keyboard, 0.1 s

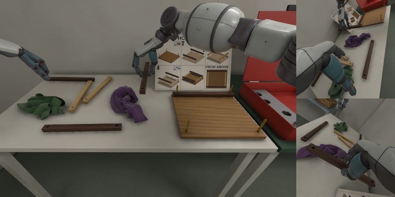R -14 300 636, 0 100 1, -100 0 6, 18, tips 21 39 153, 30 77 154, 5 78 154. L -418 227 409, 1 100 0, -71 0 -71, 119, tips 22 14 152, 30 -130 154, 6 -130 154. Base. Head 0 35. Camera 432, 0 58 81, 100 0 0

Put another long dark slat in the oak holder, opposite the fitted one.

R> a14 r4 s11 e4 x15 thumb 0 -1 0 index 0 1 0
